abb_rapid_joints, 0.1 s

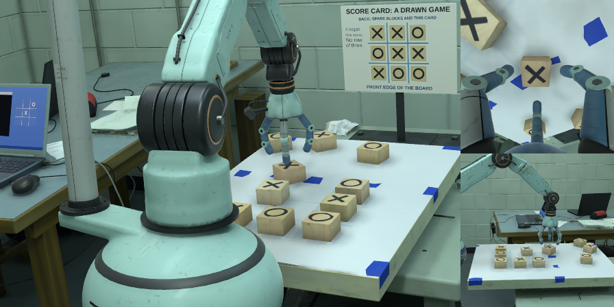R joints -20 47 83 -2 46 -11, 552 198 73, 0 0 -100, 85 52 0, 86, tips 0 -51 147, 43 25 146, -44 25 147. Torso joints 322. Base. Camera -882 -836 657, 73 61 -31, 62 -78 -10
MoveAbsJ [-19.6,47.5,82.6,-1.9,46.2,-10.7], vmax, fine, tool0;
g_MoveTo 85.6;
Set_thumb [0.0,-51.2,147.0];
Set_index [43.5,25.1,146.4];
Set_middle [-44.3,25.3,146.8];
Set_torso [322.2];
Set_base [0.0,0.0,0.0];

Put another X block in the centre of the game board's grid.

MoveAbsJ [-19.6,47.6,82.9,-1.9,45.8,-10.8], vmax, fine, tool0;
g_MoveTo 85.7;
Set_thumb [0.0,-51.4,147.0];
Set_index [43.4,25.3,146.6];
Set_middle [-43.8,25.3,146.1];
Set_base [-0.1,-0.1,0.0];
